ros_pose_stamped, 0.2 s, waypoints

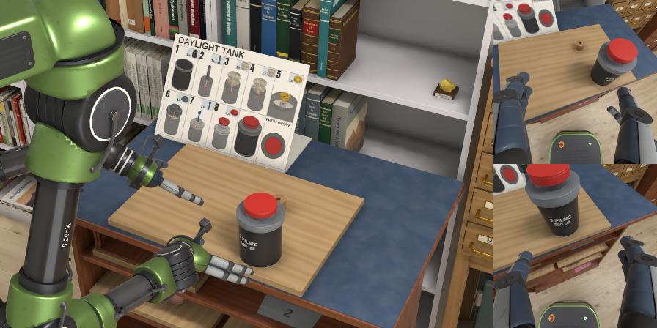R 414 -107 127, 79 3 -61, 4 -100 0, 126, tips 0 -75 145, 12 74 146, -12 74 147. L 435 67 220, 74 -4 -67, -6 -100 0, 126, tips 0 75 146, 12 -74 147, -12 -74 147. Camera -373 -1104 1313, 53 61 -59, 75 -66 -1
right_pose: {position: {x: 0.4140, y: -0.1073, z: 0.1266}, orientation: {x: -0.898, y: -0.020, z: -0.440, w: 0.009}}
right_gripper: {position: 0.1261}
right_thumb: {thumb_x: 0.0000, thumb_y: -0.0752, thumb_z: 0.1451}
right_index: {index_x: 0.0115, index_y: 0.0744, index_z: 0.1465}
right_middle: {middle_x: -0.0115, middle_y: 0.0741, middle_z: 0.1465}
left_pose: {position: {x: 0.4347, y: 0.0669, z: 0.2195}, orientation: {x: 0.914, y: -0.028, z: 0.406, w: 0.012}}
left_gripper: {position: 0.1261}
left_thumb: {thumb_x: 0.0000, thumb_y: 0.0753, thumb_z: 0.1456}
left_index: {index_x: 0.0115, index_y: -0.0740, index_z: 0.1466}
left_middle: {middle_x: -0.0115, middle_y: -0.0740, middle_z: 0.1467}

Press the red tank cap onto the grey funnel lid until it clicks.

finished: true
